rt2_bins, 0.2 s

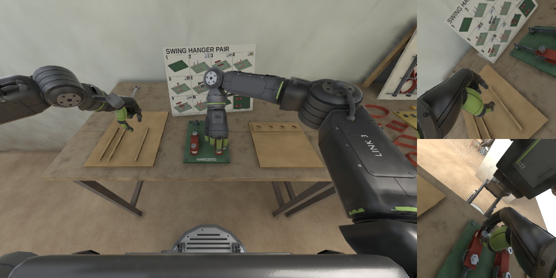R 416 -40 53, -3 1 -100, -100 -3 3, 11, tips 15 33 124, 24 58 125, 6 60 125, -9 40 62, -20 39 56. L 466 268 113, 0 0 -100, -97 26 0, 22, tips 15 -21 124, 15 -72 125, 7 -44 74, -10 -40 66, -21 -39 59. Base. Head 0 50. Camera 100 3 462, 64 0 -77, 0 -100 0

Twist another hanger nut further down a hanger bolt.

0 127 127 128 128 128 56 255 128 130 127 128 128 128 128 127 128 128 128 127 128 128 127 128 128 128 128 128 128 199 128 128 128 128 128 128 128 128 128 128 128 128 128 128 128 128 128 128 128 128
